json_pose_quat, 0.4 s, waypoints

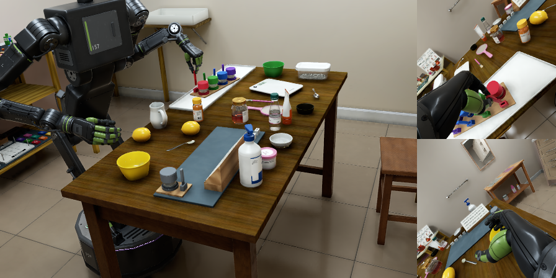R 379 -222 913, 41 88 -26, 91 -42 0, 66, tips 15 6 124, 21 87 125, 4 87 125, -12 87 122, -27 88 110. L 118 468 870, 5 -1 -100, -100 -4 -5, 0, tips 15 -38 124, 16 -56 125, 7 -45 63, -10 -43 56, -22 -42 51. Base. Camera 1545 -991 1514, -61 65 -45, 75 65 -9
{"right": {"position": [0.379, -0.222, 0.913], "rotation": [0.329, -0.669, -0.425, -0.514], "gripper": 0.066, "thumb": [0.015, 0.006, 0.124], "index": [0.021, 0.087, 0.125], "middle": [0.004, 0.087, 0.125], "ring": [-0.012, 0.087, 0.122], "little": [-0.027, 0.088, 0.110]}, "left": {"position": [0.118, 0.468, 0.870], "rotation": [0.013, -0.722, 0.691, -0.020], "gripper": 0.000, "thumb": [0.015, -0.038, 0.124], "index": [0.016, -0.056, 0.125], "middle": [0.007, -0.045, 0.063], "ring": [-0.010, -0.043, 0.056], "little": [-0.022, -0.042, 0.051]}, "base": [0.000, 0.000, 0.000]}

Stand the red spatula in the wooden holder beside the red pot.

{"right": {"position": [0.379, -0.221, 0.913], "rotation": [0.333, -0.667, -0.427, -0.512], "thumb": [0.015, 0.007, 0.124], "middle": [0.004, 0.088, 0.125], "ring": [-0.012, 0.088, 0.122], "little": [-0.027, 0.089, 0.110]}, "left": {"position": [0.113, 0.464, 0.861], "thumb": [0.018, -0.051, 0.119], "index": [0.018, -0.044, 0.120], "little": [-0.021, -0.041, 0.051]}}
